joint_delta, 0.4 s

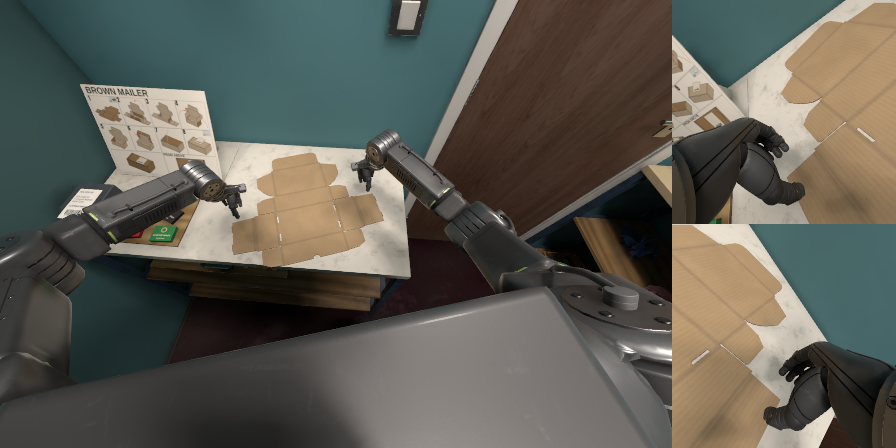R joints 41 27 -41 74 35 -74 24, 592 -205 80, -26 -1 -97, 96 6 -26, 43, tips 12 12 104, 18 67 105, 3 67 106, -10 68 102, -23 69 92. L joints 65 42 -88 83 54 -59 54, 566 215 81, -26 -2 -97, -96 -6 26, 43, tips 12 -12 104, 18 -67 105, 3 -67 106, -10 -68 102, -23 -69 92. Torso joints 815. Base. Camera 121 -13 669, 49 -10 -86, -19 -98 0

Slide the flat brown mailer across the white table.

R482467488406481587477501t500500500i500500500m500499499r500500500l500500500 L459456476409481573494500t500500500i500500500m500501499r500501500l500500500
